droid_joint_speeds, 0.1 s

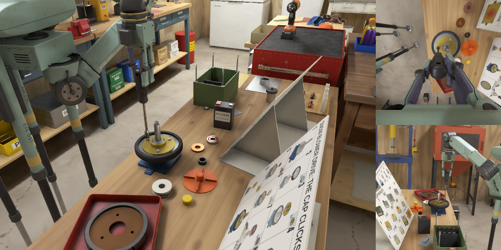R joints -47 124 57 103 47 109 -147, 566 -120 286, 0 0 -100, 96 -28 0, 31. Torso joints 609. Base. Camera 856 -794 570, -20 83 -53, 98 22 -2

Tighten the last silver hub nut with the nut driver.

[0.04, -0.06, 0.02, 0.03, 0.02, 0.01, -0.47, 0.82, -0.010, 0.000, 0.000, 0.00]
